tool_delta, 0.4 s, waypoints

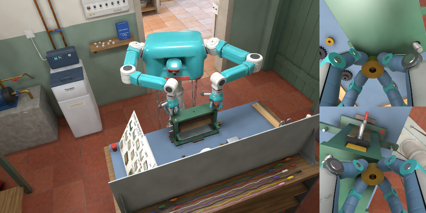R -7 1061 1097, 0 100 1, 18 -1 98, 20, tips 0 -17 122, 17 0 122, 0 17 122, -17 0 122. L 268 1062 1125, 1 100 0, -61 1 79, 20, tips 0 17 122, 17 0 122, 0 -17 122, -17 0 122. Base. Camera 1292, -6 67 74, 100 8 0

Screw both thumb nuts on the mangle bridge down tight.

R500500500501500611485t500508496i487499494m500487493r513499494 L500500499500501610485t500488494i482500490m500518490r518500490 B500500500
